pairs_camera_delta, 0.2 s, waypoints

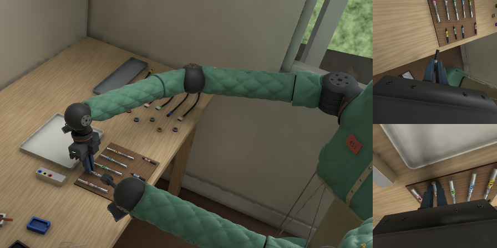R -332 153 1445, 5 85 52, 40 -49 77, 9. L -173 246 1233, -18 34 93, 79 -51 34, 7. Camera 1852, 19 -78 -60

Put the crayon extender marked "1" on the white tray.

R: position x=+0 y=-2 z=-2 grip=-9 | L: position x=-2 y=-1 z=+3 grip=-7
